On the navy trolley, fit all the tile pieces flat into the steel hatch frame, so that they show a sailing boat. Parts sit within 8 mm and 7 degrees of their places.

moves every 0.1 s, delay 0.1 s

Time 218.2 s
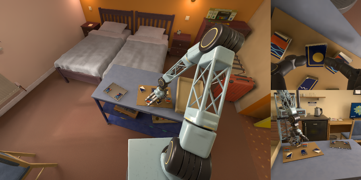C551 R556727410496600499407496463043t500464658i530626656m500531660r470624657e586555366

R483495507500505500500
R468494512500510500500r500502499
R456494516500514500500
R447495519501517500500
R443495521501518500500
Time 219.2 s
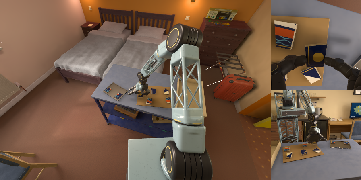C551 R509724427496600502401496514043t500464658i530626655m500531660r470627655e551557375

R441503522501519499500
R440506521501519500500
R442506521502518500500
R446506520502517500500
R451507518501515500500
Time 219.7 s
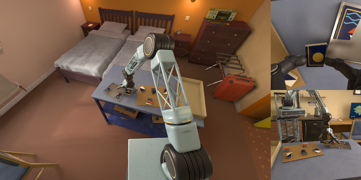C551 R478726438498600504412497547043t500464658i530626655m500531660r470627655e525566378

R463507514501511500500
R477506509501507500500
R490502504501503500500
R497500501501501500500
hold
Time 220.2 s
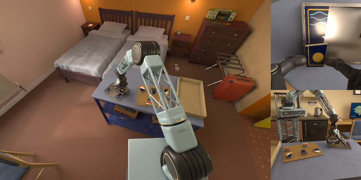C551 R464729444500600505420497560043t500464658i530626655m500531660r470627655e511575378

hold
hold
R501501500
R500503500501501500500
R500504500
R500505499
